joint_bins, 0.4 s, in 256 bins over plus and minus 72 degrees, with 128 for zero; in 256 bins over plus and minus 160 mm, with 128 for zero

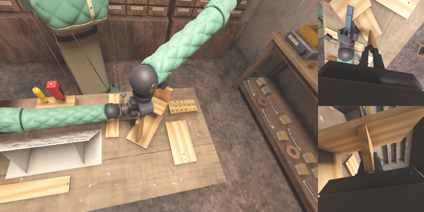R joints 43 37 -87 105 63 15 73, 634 108 158, 36 93 0, 0 0 100, 16. L joints 89 29 -102 107 84 -78 -26, 706 0 299, 0 0 -100, 96 -27 0, 14. Torso joints 890. Base. Camera 950 -182 868, -35 39 -85, 58 80 13

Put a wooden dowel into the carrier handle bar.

128 128 128 128 128 128 128 0 129 128 129 129 129 127 128 33 128 128 128 128
